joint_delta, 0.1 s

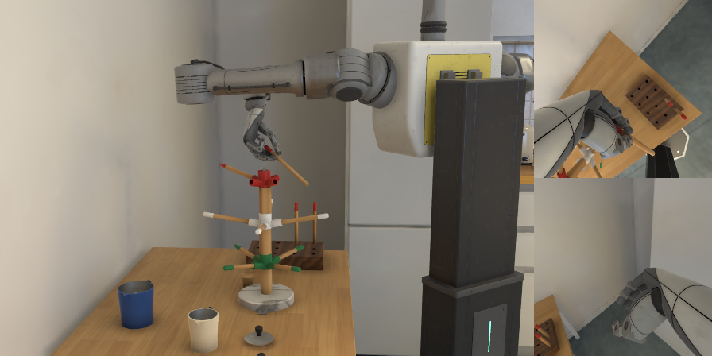R joints -28 86 30 111 -64 48 -159, 465 -400 488, 5 64 -77, 100 -9 0, 30, tips 15 28 134, 25 73 136, 7 74 135, -11 43 72. L joints 62 69 -57 126 100 -96 117, 470 230 357, -58 -44 -68, -38 -60 71, 1, tips 17 -40 133, 26 -55 135, 7 -59 135, -11 -46 60. Torso joints 902. Base. Camera -1131 1135 647, 86 -47 -19, -48 -88 -2

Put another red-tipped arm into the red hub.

R500500501500500500501500 L494557526427632475472499t500488496i498506498m500507497r500500500
